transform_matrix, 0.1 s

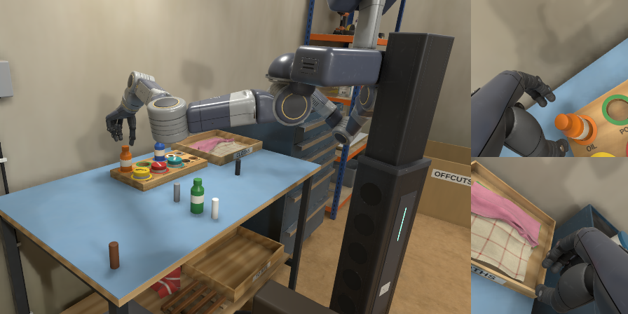R 594 -157 168, 14 -1 -99, 96 23 13, 24, tips 15 27 124, 21 66 125, 4 66 125, -12 67 122, -27 69 109. L 601 461 143, 0 1 -100, -95 -31 0, 56, tips 15 -11 124, 24 -82 125, 7 -82 125, -10 -40 66, -21 -39 60. Base. Camera -520 827 501, 75 -57 -33, -59 -81 7
right matrix: -0.231 0.963 0.138 0.594 0.972 0.234 -0.006 -0.157 -0.038 0.133 -0.990 0.168; gripper: 0.024; thumb: 0.015 0.027 0.124; index: 0.021 0.066 0.125; middle: 0.004 0.066 0.125; ring: -0.012 0.067 0.122; little: -0.027 0.069 0.109
left matrix: 0.305 -0.952 -0.001 0.601 -0.952 -0.305 0.006 0.461 -0.006 -0.001 -1.000 0.143; gripper: 0.056; thumb: 0.015 -0.011 0.124; index: 0.024 -0.082 0.125; middle: 0.007 -0.082 0.125; ring: -0.010 -0.040 0.066; little: -0.021 -0.039 0.060
base: 0.000 0.000 0.000

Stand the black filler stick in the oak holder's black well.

right matrix: -0.231 0.963 0.138 0.594 0.972 0.234 -0.005 -0.157 -0.037 0.133 -0.990 0.168
left matrix: 0.298 -0.955 0.000 0.587 -0.955 -0.298 0.003 0.462 -0.003 -0.001 -1.000 0.156; thumb: 0.015 -0.012 0.124; ring: -0.010 -0.040 0.065
